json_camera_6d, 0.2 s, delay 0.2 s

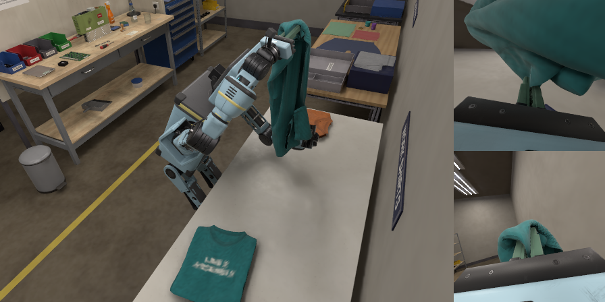R 235 -423 1081, 66 -70 27, 69 43 -58, 6. L 356 -76 1381, -32 -8 -94, -20 98 -1, 2. Base. Camera 2013, -3 -77 -64
{"right": {"position": [0.235, -0.423, 1.081], "rotation": [-0.289, -0.567, -0.771, 0.691, 0.434, -0.578], "gripper": 0.006}, "left": {"position": [0.356, -0.076, 1.381], "rotation": [-0.925, -0.188, 0.332, -0.202, 0.979, -0.010], "gripper": 0.002}, "base": [0.000, 0.000, 0.000]}

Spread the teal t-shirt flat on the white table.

{"right": {"position": [0.222, -0.380, 1.068], "rotation": [-0.251, -0.594, -0.765, 0.710, 0.424, -0.562], "gripper": 0.007}, "left": {"position": [0.379, -0.136, 1.412], "rotation": [-0.945, -0.035, 0.324, -0.034, 0.999, 0.008], "gripper": 0.000}, "base": [0.000, 0.000, 0.000]}
